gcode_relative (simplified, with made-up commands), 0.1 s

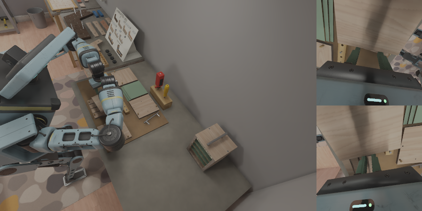R 469 -142 105, 1 -2 -100, 99 10 0, 14. L 452 7 105, 0 2 -100, -99 -11 0, 51. Base. Camera 307 -755 944, 39 46 -79, 84 -53 11

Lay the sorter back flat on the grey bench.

T1 G91 G1 X3.0 Y-19.1 Z0.0 A0.0 B0.0 C0.5 S14.3
T2 G91 G1 X2.2 Y-19.1 Z0.4 A0.0 B0.1 C0.5 S50.3
